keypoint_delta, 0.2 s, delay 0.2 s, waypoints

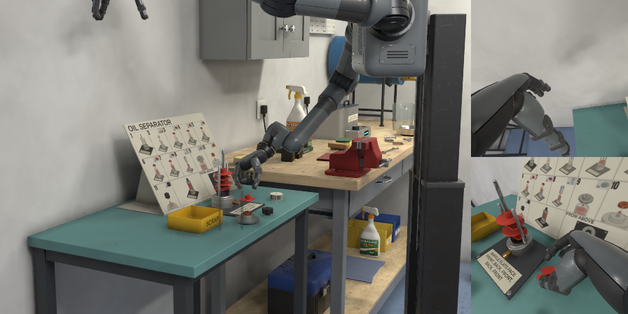R 40 454 2031, 0 80 -61, -98 11 14, 17, tips 16 24 123, 26 70 124, 6 44 68, -13 41 61. L -298 -79 1692, 0 100 -2, 100 0 -2, 96, tips 17 13 122, 29 -106 123, 6 -107 125, -18 -107 121. Base. Camera 502, 0 17 98, 100 0 0

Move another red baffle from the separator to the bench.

R463428470505499501496500502t499500500i501500500m500500506r500499505 L500500498500501502500500503 B500500500
